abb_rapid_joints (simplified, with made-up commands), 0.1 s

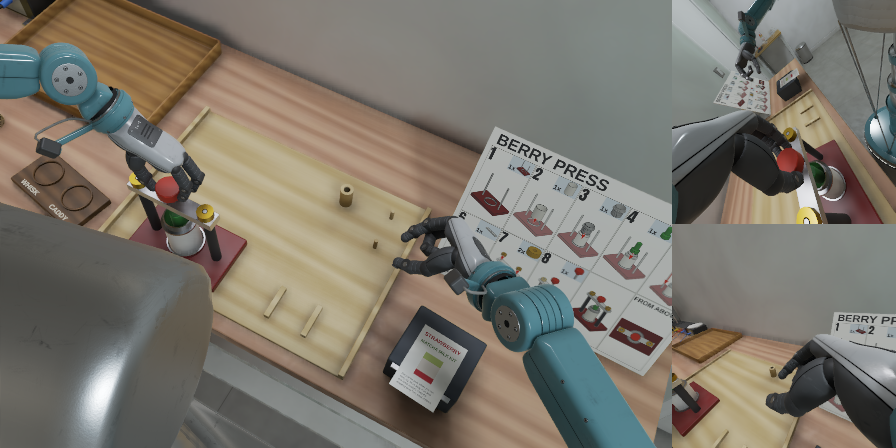R joints 53 54 -68 107 77 -28 48, 467 -101 225, -14 73 -67, 98 19 0, 15, tips 15 25 125, 15 68 126, 7 44 74. L joints 92 70 -110 110 112 -43 -50, 392 263 196, 0 1 -100, -27 96 1, 33, tips 16 -22 124, 22 -70 126, 4 -70 125. Torso joints 447. Camera 50 -179 960, 47 21 -86, 49 -87 5
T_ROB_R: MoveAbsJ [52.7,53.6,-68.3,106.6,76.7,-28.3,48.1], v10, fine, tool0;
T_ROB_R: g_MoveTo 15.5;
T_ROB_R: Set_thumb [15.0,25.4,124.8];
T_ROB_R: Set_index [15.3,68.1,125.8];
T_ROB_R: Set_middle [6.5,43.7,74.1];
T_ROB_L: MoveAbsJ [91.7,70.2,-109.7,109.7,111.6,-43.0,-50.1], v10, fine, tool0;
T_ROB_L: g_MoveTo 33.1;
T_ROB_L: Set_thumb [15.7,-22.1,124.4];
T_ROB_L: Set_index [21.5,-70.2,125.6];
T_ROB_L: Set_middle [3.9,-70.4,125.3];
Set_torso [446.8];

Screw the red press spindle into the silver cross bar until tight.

T_ROB_R: MoveAbsJ [52.6,53.6,-68.3,106.6,76.7,-28.3,48.1], v10, fine, tool0;
T_ROB_R: g_MoveTo 15.6;
T_ROB_R: Set_thumb [14.9,25.6,124.8];
T_ROB_R: Set_index [15.1,68.1,125.8];
T_ROB_R: Set_middle [5.7,43.9,74.4];
T_ROB_L: MoveAbsJ [88.3,64.2,-104.8,100.0,122.9,-57.7,-76.3], v400, fine, tool0;
T_ROB_L: g_MoveTo 18.2;
T_ROB_L: Set_thumb [15.3,-32.5,122.5];
T_ROB_L: Set_index [21.1,-62.2,123.9];
T_ROB_L: Set_middle [4.2,-67.0,124.5];
